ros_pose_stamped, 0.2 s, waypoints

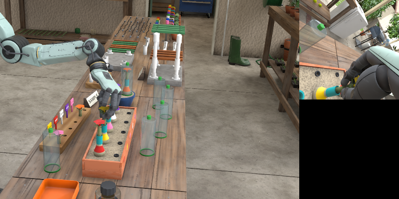R 778 -120 178, -9 -35 -93, 87 -49 10, 3, tips 20 45 148, 31 65 150, 8 70 150, -13 52 67. Base. Camera 1270 -1466 817, -22 90 -37, 97 25 5
pose: {position: {x: 0.7781, y: -0.1204, z: 0.1781}, orientation: {x: 0.853, y: 0.488, z: -0.130, w: 0.134}}
gripper: {position: 0.0033}
thumb: {thumb_x: 0.0200, thumb_y: 0.0448, thumb_z: 0.1481}
index: {index_x: 0.0307, index_y: 0.0650, index_z: 0.1497}
middle: {middle_x: 0.0077, middle_y: 0.0695, middle_z: 0.1496}
ring: {ring_x: -0.0134, ring_y: 0.0519, ring_z: 0.0671}
base: {forward: 0.0000, left: 0.0000, turn_left: 0.000}

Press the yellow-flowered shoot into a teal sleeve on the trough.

pose: {position: {x: 0.7782, y: -0.1204, z: 0.1690}, orientation: {x: 0.853, y: 0.487, z: -0.133, w: 0.133}}
gripper: {position: 0.0000}
thumb: {thumb_x: 0.0209, thumb_y: 0.0566, thumb_z: 0.1442}
index: {index_x: 0.0302, index_y: 0.0619, index_z: 0.1482}
middle: {middle_x: 0.0075, middle_y: 0.0627, middle_z: 0.1468}
ring: {ring_x: -0.0134, ring_y: 0.0520, ring_z: 0.0670}
base: {forward: 0.0001, left: 0.0000, turn_left: 0.000}
